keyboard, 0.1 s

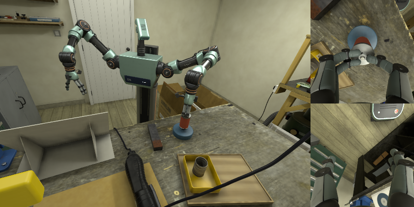R -551 490 928, 0 100 0, 95 0 -30, 126, tips 0 -75 146, 12 74 147, -12 74 147. L 213 488 687, 0 100 0, 38 0 93, 10, tips 0 17 129, 12 -11 132, -12 -10 131. Base. Camera 636, 3 52 85, 100 -6 0

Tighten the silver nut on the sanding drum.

L> z14 thumb 0 4 1 index 0 -7 0 middle 0 -8 0
